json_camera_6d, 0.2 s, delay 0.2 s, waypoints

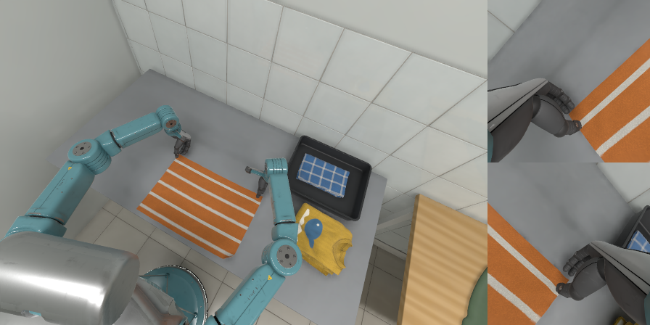R 67 127 938, -30 81 50, 29 -42 86, 27, tips 15 26 124, 21 67 125, 4 68 125. L -286 -40 997, -30 81 50, -39 37 -84, 26, tips 15 -26 125, 21 -67 125, 4 -67 125. Base. Camera 1692, 7 -47 -88
{"right": {"position": [0.067, 0.127, 0.938], "rotation": [-0.910, -0.399, 0.111, 0.290, -0.422, 0.859], "gripper": 0.027, "thumb": [0.015, 0.026, 0.124], "index": [0.021, 0.067, 0.125], "middle": [0.004, 0.068, 0.125]}, "left": {"position": [-0.286, -0.040, 0.997], "rotation": [0.868, 0.452, -0.206, -0.393, 0.370, -0.842], "gripper": 0.026, "thumb": [0.015, -0.026, 0.125], "index": [0.021, -0.067, 0.125], "middle": [0.004, -0.067, 0.125]}, "base": [0.000, 0.000, 0.000]}

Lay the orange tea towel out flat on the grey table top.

{"right": {"position": [0.069, 0.112, 0.941], "rotation": [-0.911, -0.399, 0.102, 0.321, -0.532, 0.783], "gripper": 0.027, "thumb": [0.015, 0.026, 0.124], "index": [0.021, 0.067, 0.125], "middle": [0.004, 0.069, 0.125]}, "left": {"position": [-0.274, -0.053, 1.000], "rotation": [0.865, 0.456, -0.209, -0.436, 0.481, -0.760], "gripper": 0.026, "thumb": [0.015, -0.026, 0.125], "index": [0.021, -0.067, 0.125], "middle": [0.004, -0.067, 0.125]}, "base": [0.000, 0.000, 0.000]}
